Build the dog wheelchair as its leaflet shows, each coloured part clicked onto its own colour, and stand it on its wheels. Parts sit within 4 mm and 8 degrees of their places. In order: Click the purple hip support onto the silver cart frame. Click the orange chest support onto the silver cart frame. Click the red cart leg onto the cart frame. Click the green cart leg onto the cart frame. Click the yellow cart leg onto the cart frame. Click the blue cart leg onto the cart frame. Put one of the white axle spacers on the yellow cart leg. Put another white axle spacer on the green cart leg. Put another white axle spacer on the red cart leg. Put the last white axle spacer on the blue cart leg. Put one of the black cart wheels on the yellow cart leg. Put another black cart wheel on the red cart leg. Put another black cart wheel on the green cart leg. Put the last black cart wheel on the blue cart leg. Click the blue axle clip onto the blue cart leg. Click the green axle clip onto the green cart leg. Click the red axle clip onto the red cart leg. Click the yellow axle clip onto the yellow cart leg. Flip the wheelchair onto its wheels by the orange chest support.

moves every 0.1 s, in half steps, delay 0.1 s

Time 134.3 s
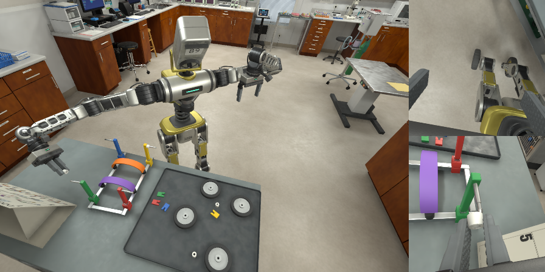C542 R357671372568560459484457411017e363637452 L562621463500600500413500450110e603597514

R507534478
R510522485
R511512490
R510506495
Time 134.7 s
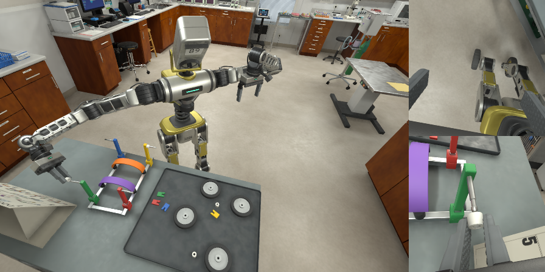C542 R359677368568560459484457411017e364639449 L562621463500600500413500450110e603597514

R510502499
R510500499
R510500499
R511500498e503508499
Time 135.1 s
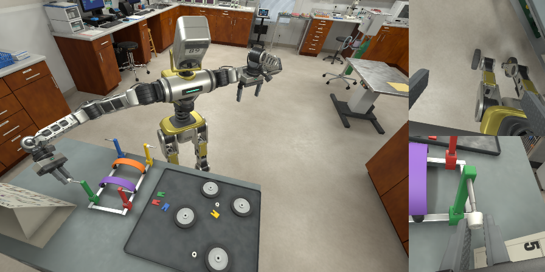C542 R361677368568561458484457411017e364639450 L562621463500600500413500450110e603597514

R507500497
R506502499
R506502499
R507500500
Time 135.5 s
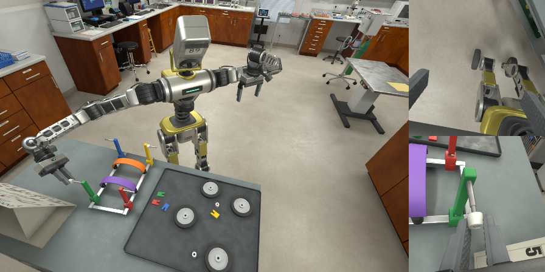C542 R362677367568560459484457411017e364640450 L562621463500600500413500450110e603597514

R508498498
R513498499
R518500498
R513500499
